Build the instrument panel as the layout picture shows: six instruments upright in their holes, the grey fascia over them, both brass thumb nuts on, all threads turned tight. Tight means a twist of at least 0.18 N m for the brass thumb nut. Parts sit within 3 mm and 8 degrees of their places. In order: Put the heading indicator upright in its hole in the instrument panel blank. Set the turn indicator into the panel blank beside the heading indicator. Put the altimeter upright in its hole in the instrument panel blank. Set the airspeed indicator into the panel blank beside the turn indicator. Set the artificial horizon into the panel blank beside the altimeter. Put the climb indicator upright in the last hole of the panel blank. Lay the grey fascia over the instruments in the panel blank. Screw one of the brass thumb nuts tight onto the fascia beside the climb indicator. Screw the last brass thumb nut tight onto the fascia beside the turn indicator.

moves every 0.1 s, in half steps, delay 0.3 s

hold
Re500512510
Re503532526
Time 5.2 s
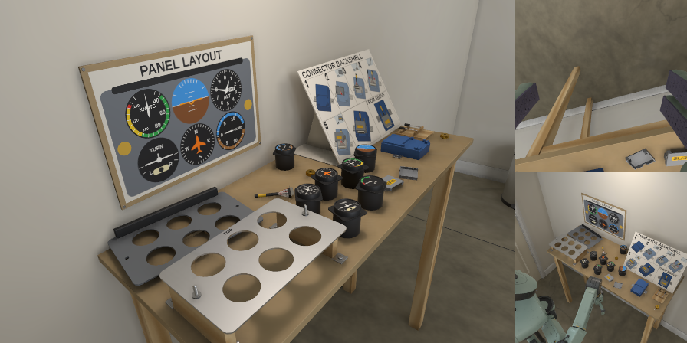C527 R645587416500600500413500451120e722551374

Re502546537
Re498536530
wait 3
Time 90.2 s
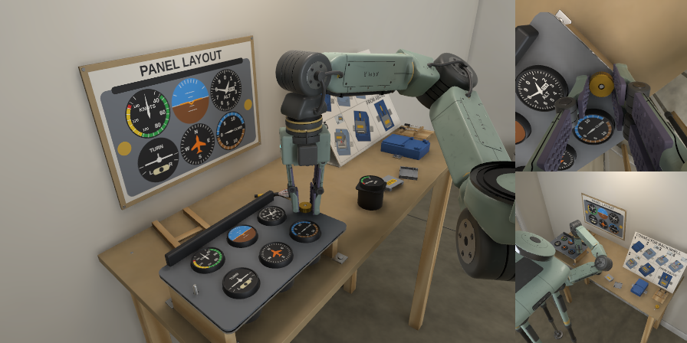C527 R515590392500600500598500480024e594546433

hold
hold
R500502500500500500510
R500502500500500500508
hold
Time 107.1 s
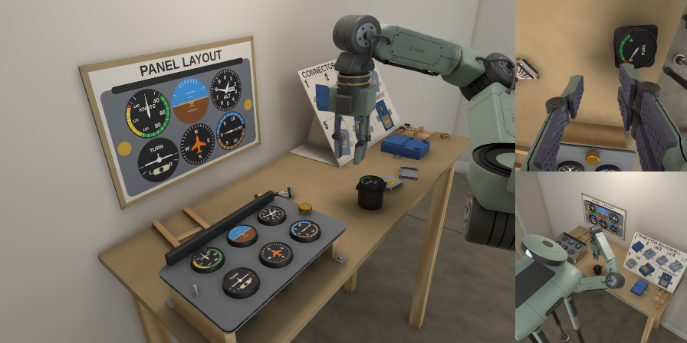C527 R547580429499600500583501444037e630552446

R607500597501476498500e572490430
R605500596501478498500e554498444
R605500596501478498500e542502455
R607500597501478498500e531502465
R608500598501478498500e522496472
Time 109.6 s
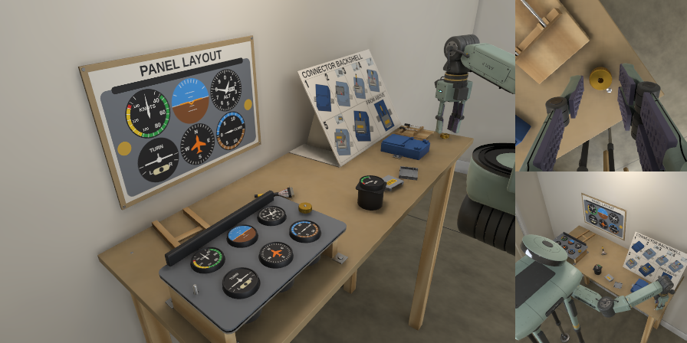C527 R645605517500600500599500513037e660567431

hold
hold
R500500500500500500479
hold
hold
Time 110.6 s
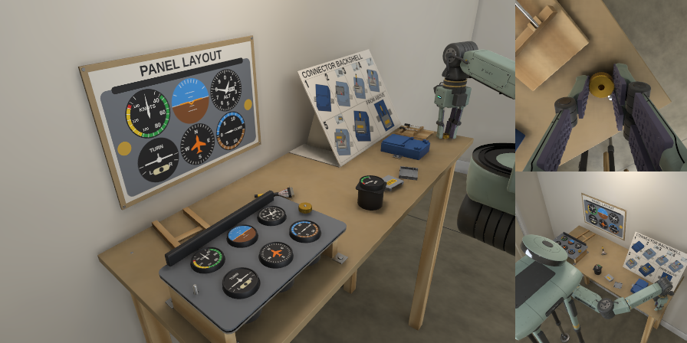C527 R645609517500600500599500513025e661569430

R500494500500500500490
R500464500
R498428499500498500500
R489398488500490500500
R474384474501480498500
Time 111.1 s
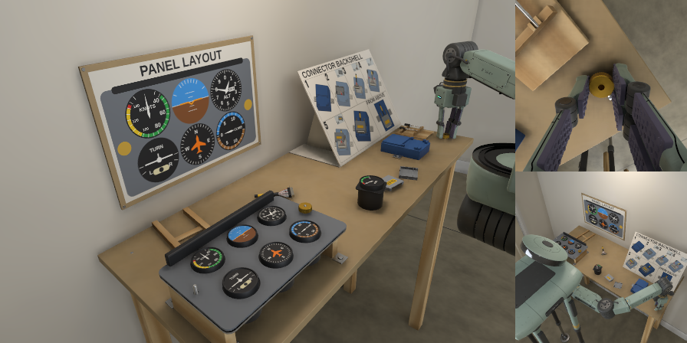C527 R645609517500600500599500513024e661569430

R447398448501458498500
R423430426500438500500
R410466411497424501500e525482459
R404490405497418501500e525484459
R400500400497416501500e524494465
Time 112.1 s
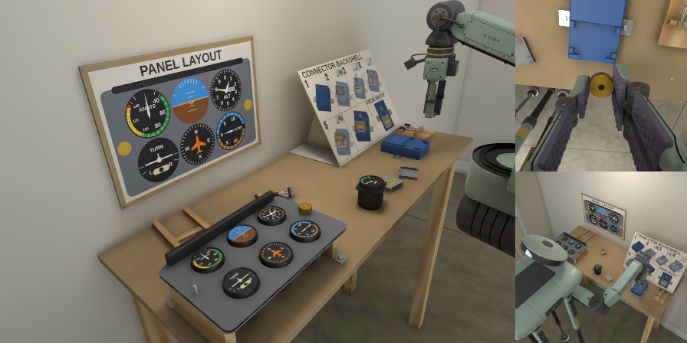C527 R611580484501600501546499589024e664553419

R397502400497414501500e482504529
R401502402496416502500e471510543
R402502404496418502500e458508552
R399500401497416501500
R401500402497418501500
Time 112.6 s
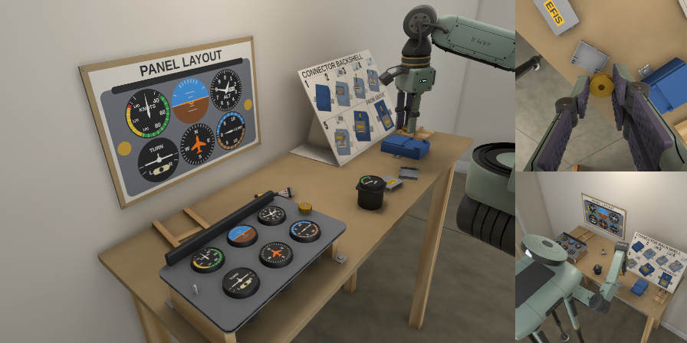C527 R588580461501600501480499598024e662552422

R400502400499416502500
R399502401498418503500e404490563
R399500401496418502500e388484558
R398500399497416501500e370482553
R401502402499418502500e359492549
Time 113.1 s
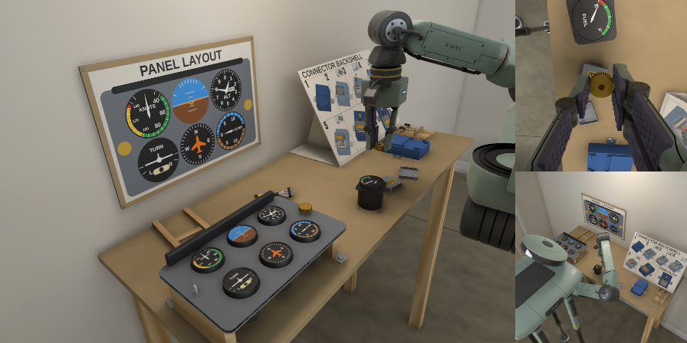C527 R560580433501600501414500552024e640551440

R402500404499418502500e344502542
R406500408497422501500e348502525
R406502408497422501500e348498506
R402502404499420502500e343496491
R397502400499416502500e341498476
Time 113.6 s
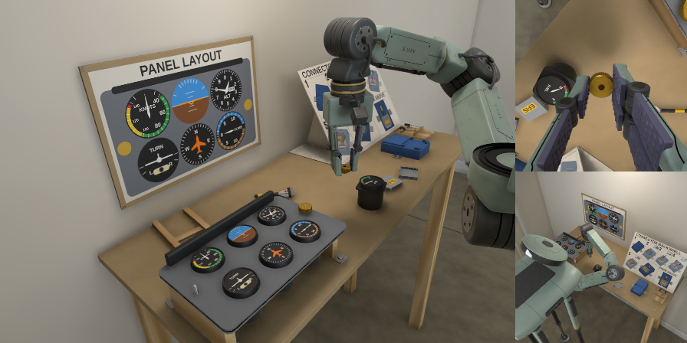C527 R534580407501600501402501480024e603548451

R397500400499416502500
R397500400499416502500
R398502399499416502500
R398502399497416501500e374506426
R397502400496416502500e389502417
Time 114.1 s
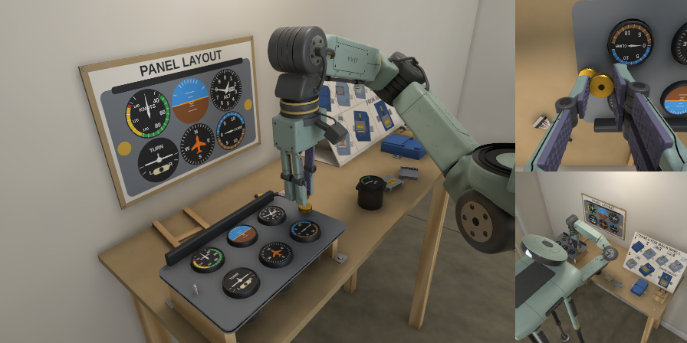C527 R511580385501600501435501424024e570547446

R399502401498418503500
R401502402498418503500
R408502409499424502500
R418504420499432502500
R441518444501452503500
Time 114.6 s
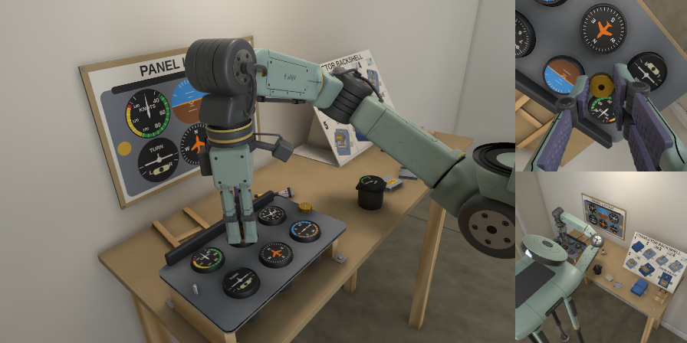C527 R484580359501600500506500400024e537549425

R465532466500472504500
R482530487499488502500
R493514496
R498502499
hold
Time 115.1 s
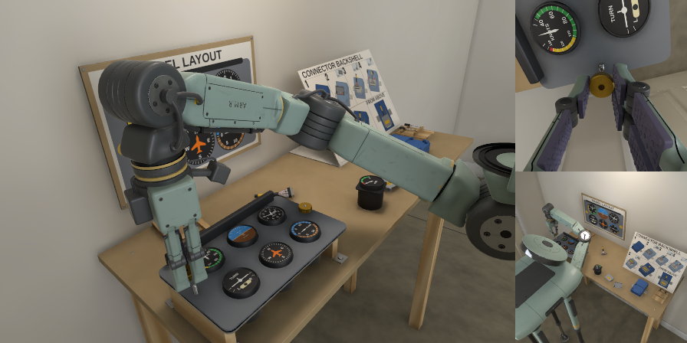C527 R467584341500600500555500416024e521555406

hold
R507500504500496500500
R515502510500492500500
R517506511500492500500
R510510506500494500500
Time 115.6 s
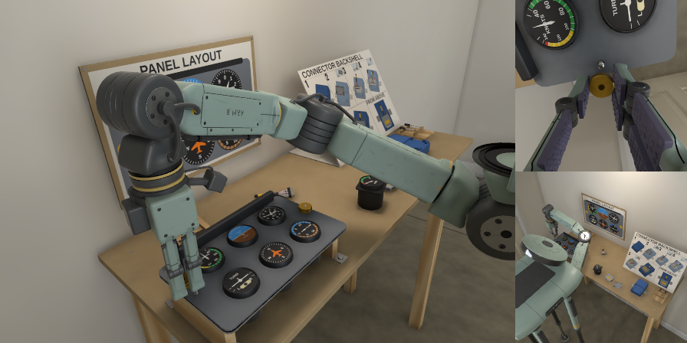C527 R466585341500600500555500417024e521555406

R505512503
R502514501
hold
hold
R500500500
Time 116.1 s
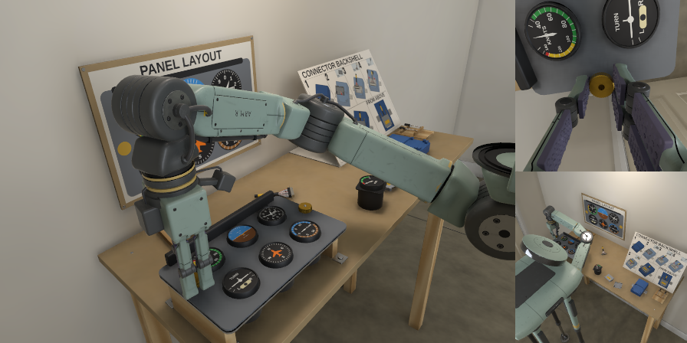C527 R469587343500600500560500420024e522556409

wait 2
R500506500
R500514500500504500500
R500512500500540500500
R501504498500586500500
R501504498500614500500
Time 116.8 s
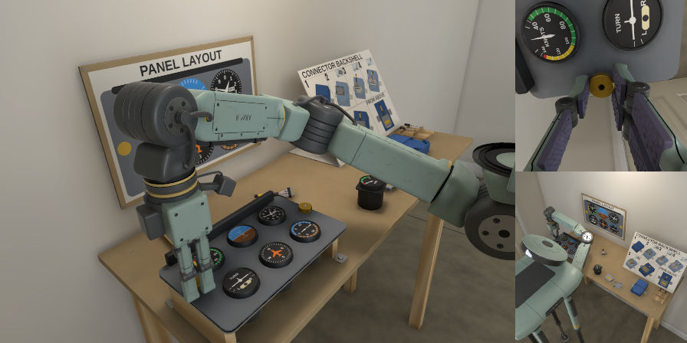C527 R469589343500600500559500419024e522558410

R501504498500620500500
R501504498500622500500
R501504498500622500500e518464497
R501504498500622500500e511476497
R501504498500622500500e504492498
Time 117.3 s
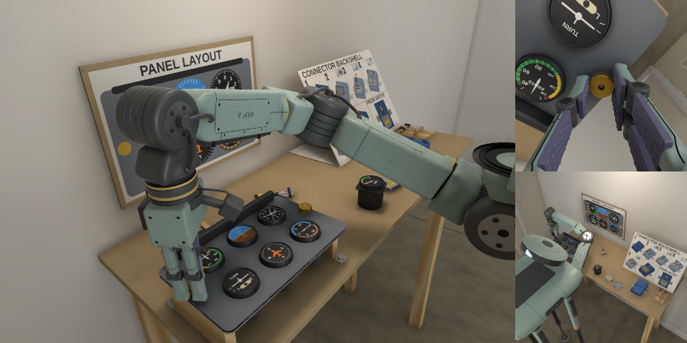C527 R469589343500600500478500402024e524553410

R501502498500620500500e498502499
R499502497500622500500e498502499
R500502496500624500500e497504501
R500502496500624500500e498502499
R499502497500622500500e498502499
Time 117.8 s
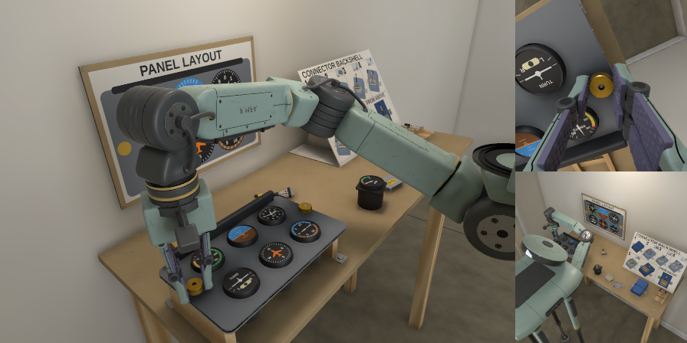C527 R469589343500600500403500476024e526549410

R499502497500624500500e498502499
R499502497500622500500
R499502497500624500500e499498497
R499502497500622500500e498502499
R499502497500622500500e496508500
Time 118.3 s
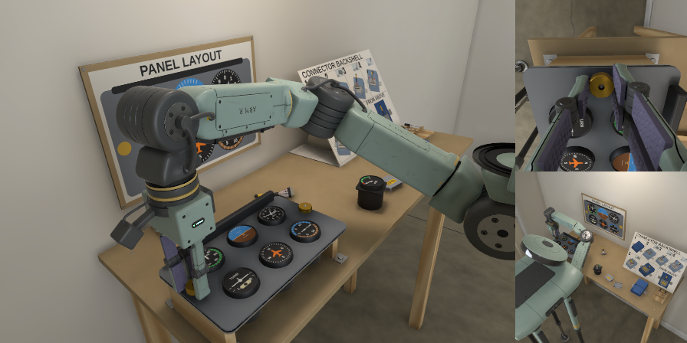C527 R469589343500600500446500584024e526548410

R499502497500624500500e498502499
R499502497500624500500e497504498
R499502497500622500500
R499502497500622500500e497502498
R498502499500624500500
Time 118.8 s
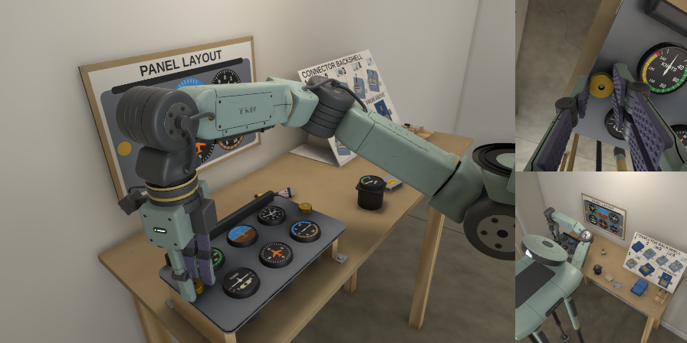C527 R469589343500600500552500585024e526549410

R498502499500622500500e497502498
R498502499500624500500e498500499
R498502499500622500500
R498502499500584500500
R498502499500536500500
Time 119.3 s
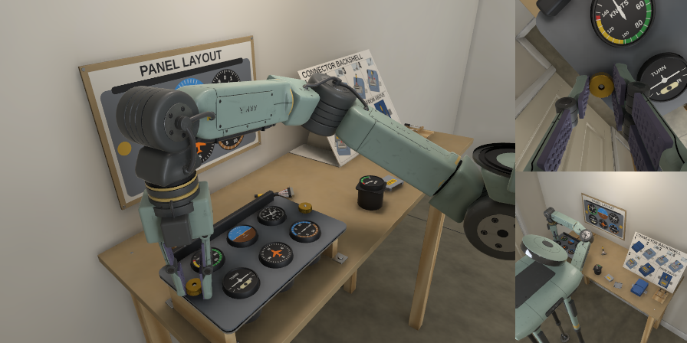C527 R469589343500600500600500492024e526548410

hold
hold
R499502497500500500510
R498502499500500500508
hold
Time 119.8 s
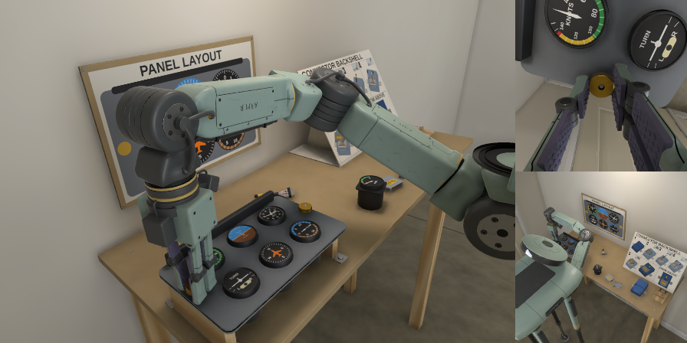C527 R469589343500600500590500455024e528545409

R500500500
R500500500500496500500
R500500500500460500500
R500500500500412500500
R501498498500386500500e482536506
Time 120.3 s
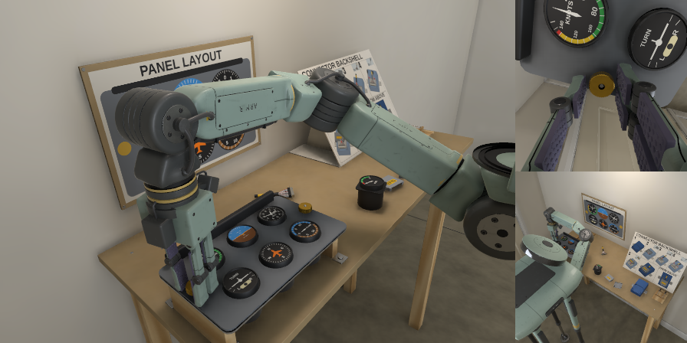C527 R469590342500600500590500455032e528545409

R501498498500380500500
R500500500500378500500
R500500500500376500500
R500500500500376500500
R501500498500378500500
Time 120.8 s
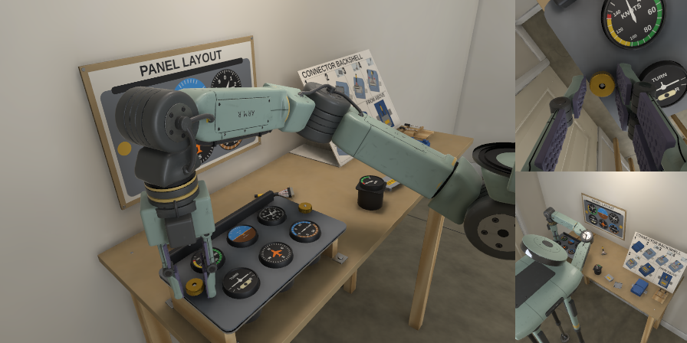C527 R469589342500600500592500538032e524552410

R501500498500376500500
R500500500500378500500e497504498
R500500500501378498500
R502500501500380500500e503492499
R500500500500378500500
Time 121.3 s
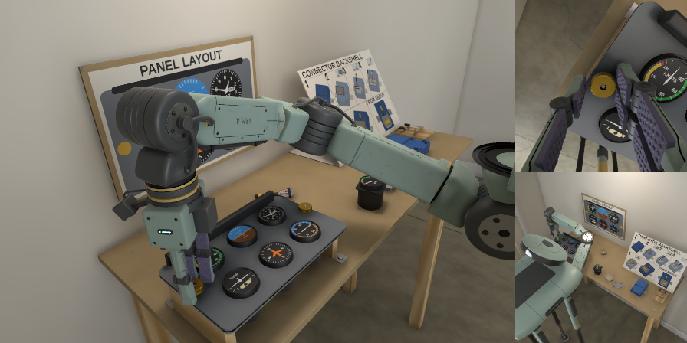C527 R469589342500600500505500600032e521558410

R501498503500376500500e502498501
R500500500500378500500e503494499
R500500500500376500500
R500498500500376500500e502496501
R500500500500378500500
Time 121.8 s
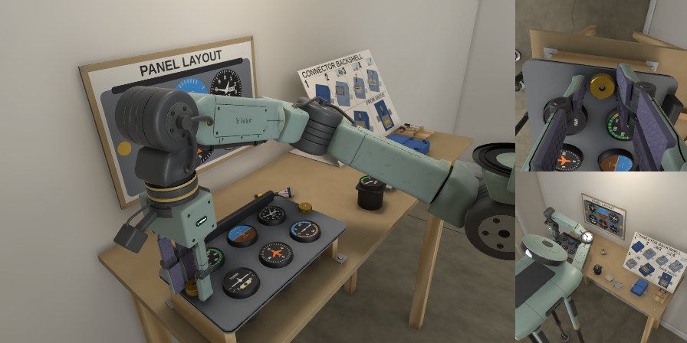C527 R469589342500600500413500549032e521558410

R502500501500376500500e497508501
R500500500498374499500e503498502
R499500502500376500500
R499498502500376500500e500498500
R500500500500378500500e501494498
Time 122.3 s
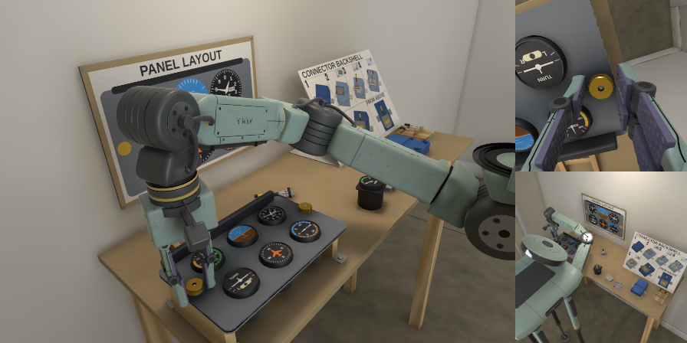C527 R469589342500600500425500434032e522558410

R500500500500378500500
R500500500500378500500
R498500499500380500500e498504499
R498500499500416500500e506486499
R500498500502466501500
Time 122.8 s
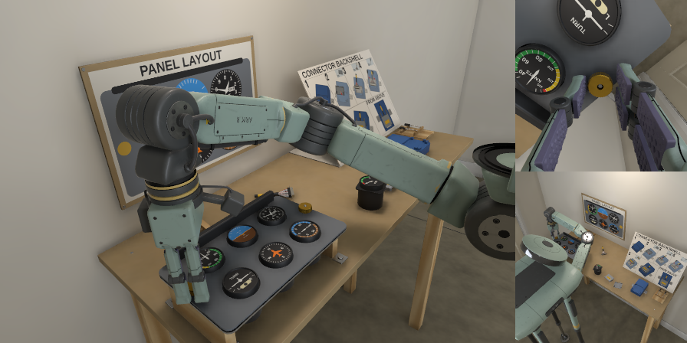C527 R469589343500600500515500401032e522558410

hold
R500500500500500500500
R500500500500500500487
hold
hold
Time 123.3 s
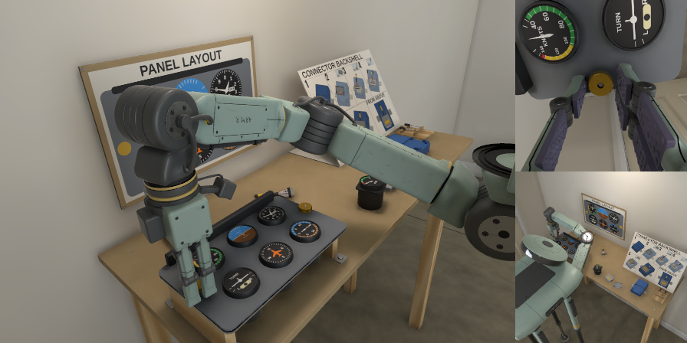C527 R469589342500600500560500420032e522558410

hold
hold
R503500499498500499492
R503500499498504499500
R503500499500540500500
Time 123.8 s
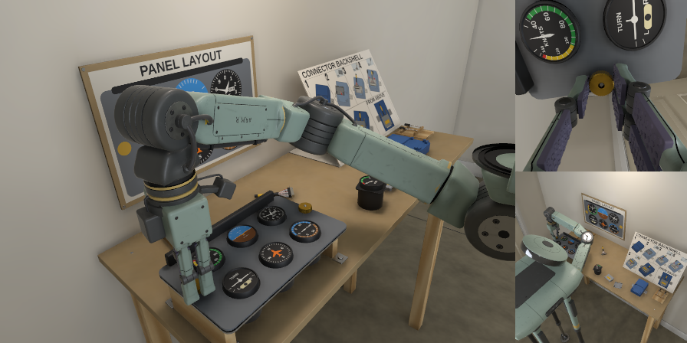C527 R469589343500600500560501420025e522558410

R503500499500588500504
R503500499500614500500
R503500499500622500500
R503500499498624499500
R504500498498624499500
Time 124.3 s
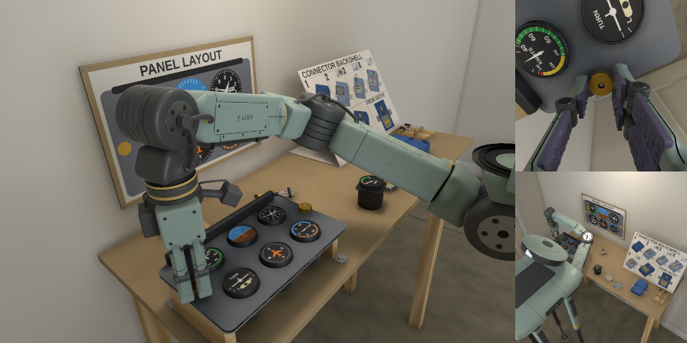C527 R469589343499600500512500401024e523554410

R502500497500624500500e509476496
R502500497500624500500e504488498
R502500497498624499500e501496498
R502500497498624499500e501498498
R500500496500622500500e498504499
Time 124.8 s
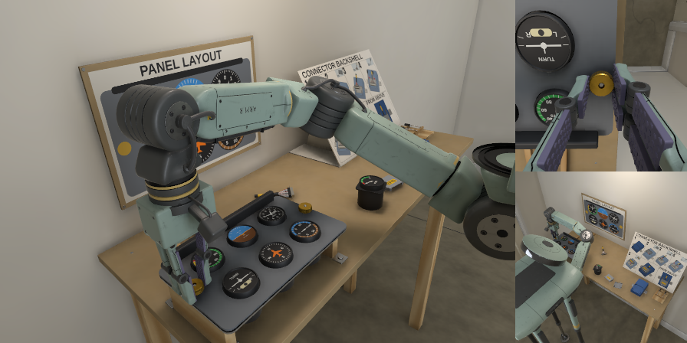C527 R469589343499600500423500437024e526549410

R500500496500624500500e498504499
R500500496500624500500e497506501
R500500496499626502500e499502502
R500500496499626502500
R499500497499622502500e501496498
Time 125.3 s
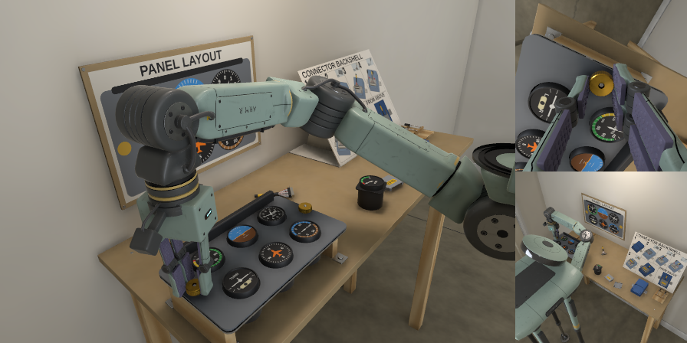C527 R469589343500600501409500541024e526549410

R498500496500624500500e498502499
R498500496500626500500e496508500
R499500497499626502500e500500500
R498500499499626502500e499504502
R498500499500626500500
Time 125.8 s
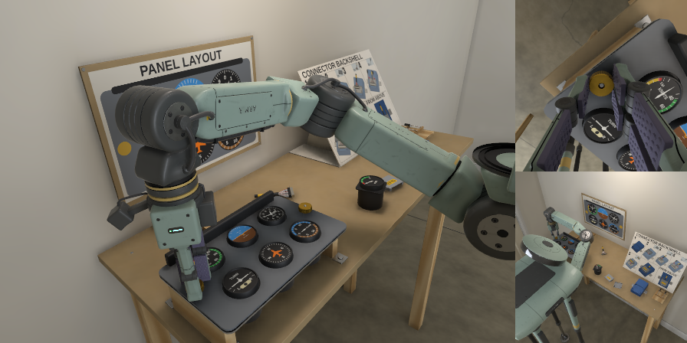C527 R469589343500600500508500600024e526548410

R498500499500624500500e498500499
R498500499502624501500e500500500
R498500499500622500500e497506501
R500500500500622500500e503496499
R500500500500622500500
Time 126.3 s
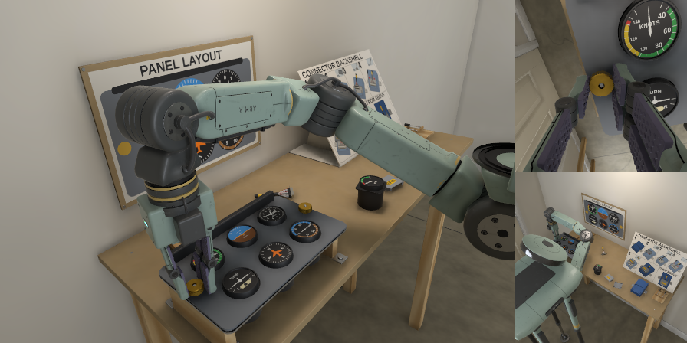C527 R469589342500600500594500535024e526548410

R500500500500584500500
R500500500500534500500
hold
hold
R501500498500500500510
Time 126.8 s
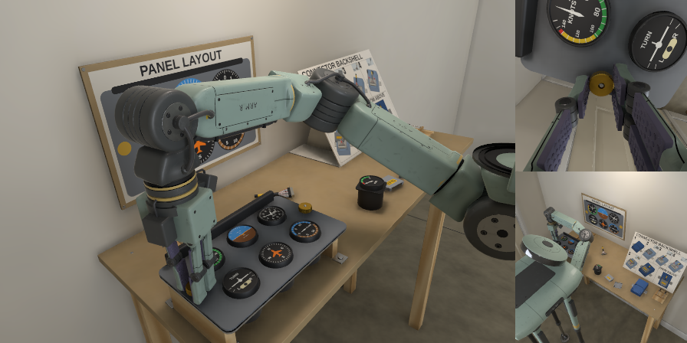C527 R469589343500600500590500456024e528546409

R501500498500500500508
hold
hold
R499500502500482500500
R500500500500436500500
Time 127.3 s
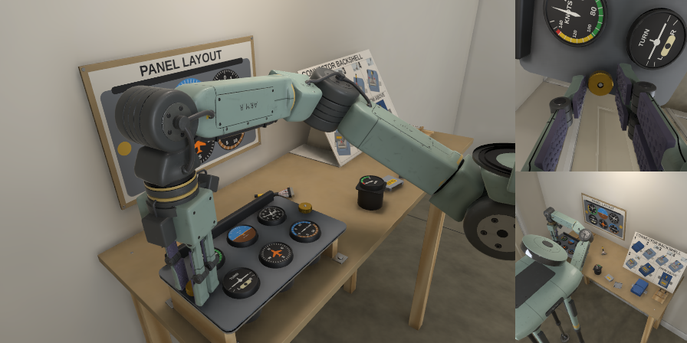C527 R469589342500600500590500456032e528545409

R500502500500396500500
R500500500500380500500e481538504
R500500500500378500500
R498500499500378500500
R501502498500376500500
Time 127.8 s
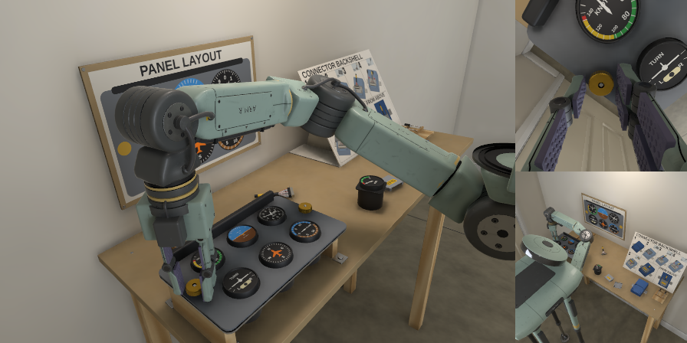C527 R469589342500600500600500507032e526548410

R501500498500378500500
R500500500500378500500
R500500500500378500500e497506501
R500500500500378500500
R502500501500376500500e500500500
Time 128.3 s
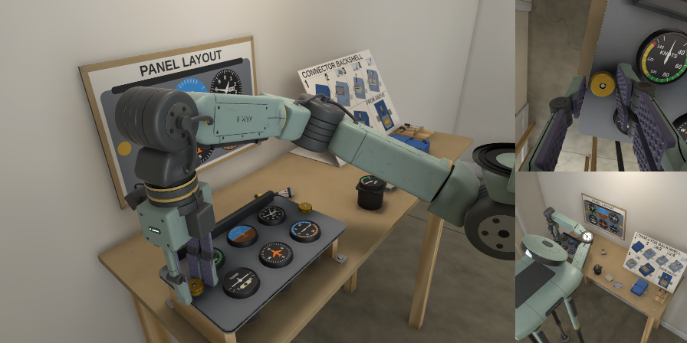C527 R469589342500600500538500593032e522556410

R500500500500378500500e503498502
R500500500500376500500
R500500500500378500500e503494502
R500502500500378500500
R502500501500376500500e500500500
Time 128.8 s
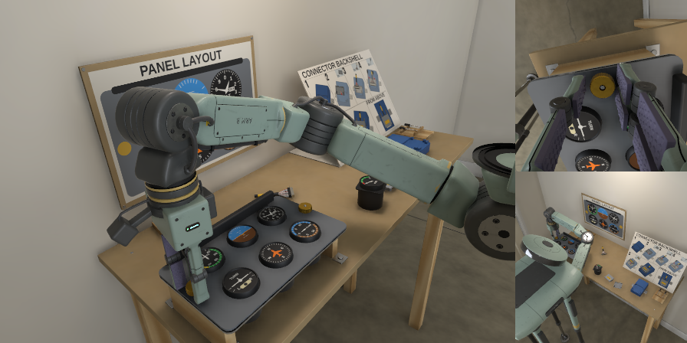C527 R469589342500600500433500574032e522558410

R500500500501378498500e503496499
R499500502501378498500
R500498500500376500500e498500499
R500500500498376499500e502498501
R500500500500378500500
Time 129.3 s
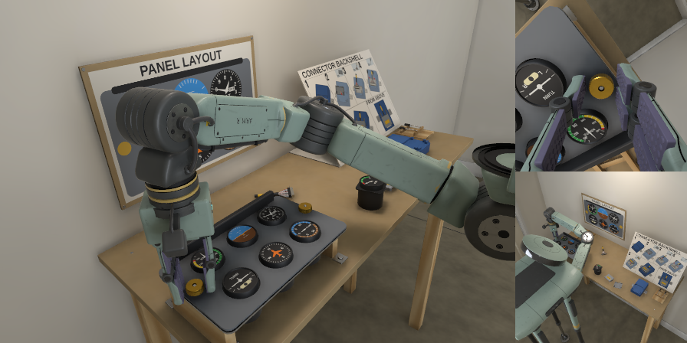C527 R469589342500600500407500463032e521558410

R499500502500376500500e502496501
R500500500500376500500
R500500500500378500500
R500502500500378500500e494514499
R499502502500396500500e504490500
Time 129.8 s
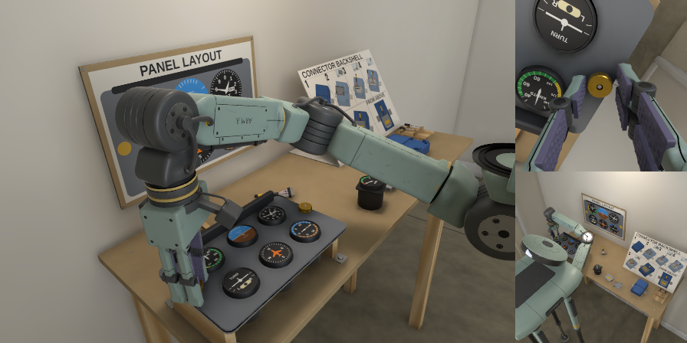C527 R469589343500600500482500402032e522558410

R500498500500442500500
R500498500500482500500
hold
hold
R500500500500502500487
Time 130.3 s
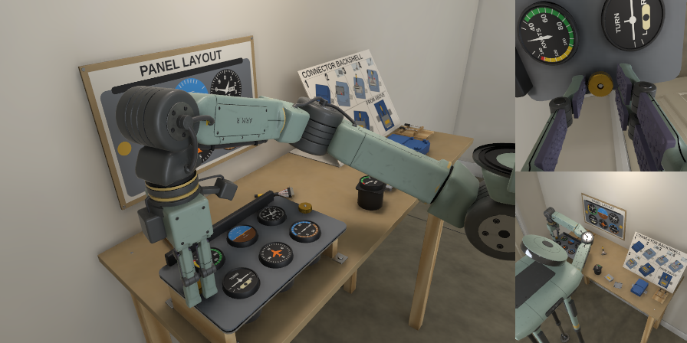C527 R469589342500600500560500420032e521558410

hold
R500500500500500500500
hold
hold
R501500498500500500492
